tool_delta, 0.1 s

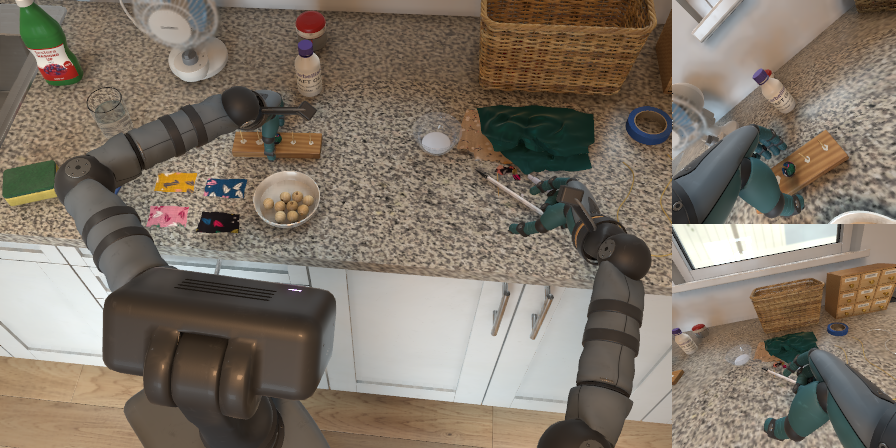R 245 902 606, -60 71 36, 52 0 86, 44, tips 15 6 124, 15 87 126, 6 43 74, -10 41 66, -21 39 60. L -170 986 839, 0 100 0, -9 0 -100, 68, tips 15 -5 124, 21 -88 126, 4 -88 125, -13 -89 122, -27 -90 109. Camera 1015, -5 84 55, 100 6 0

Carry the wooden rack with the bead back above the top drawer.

R500500500500500500499t500500500i500500500m500500500r500500500l499500500 L500501469500500500501t500500500i500500500m500499500r500500500l500500500
